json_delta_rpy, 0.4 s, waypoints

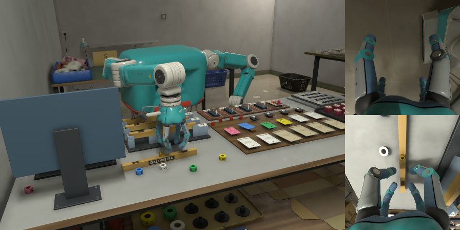R 659 -303 873, 0 0 -100, -61 79 0, 39, tips 0 -26 123, 27 0 123, 0 27 123, -26 0 123. L 147 399 545, 0 0 -100, 55 -83 0, 126, tips 0 73 123, 73 0 123, 0 -73 123, -73 0 123. Base. Camera 1358 -677 1241, -83 45 -33, 49 87 -4

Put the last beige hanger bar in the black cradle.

{"right": {"position": {"x": 0.0, "y": -0.5, "z": -32.3}, "rotation": {"roll": 0.5, "pitch": -0.1, "yaw": 0.0}, "grip": 0.28, "thumb": {"thumb_x": 0.0, "thumb_y": 3.0, "thumb_z": 0.0}, "index": {"index_x": -4.0, "index_y": 0.0, "index_z": 0.0}, "middle": {"middle_x": 0.0, "middle_y": -3.0, "middle_z": 0.0}, "ring": {"ring_x": 3.0, "ring_y": 0.0, "ring_z": 0.0}}, "left": {"position": {"x": -0.1, "y": 0.0, "z": 0.0}}}
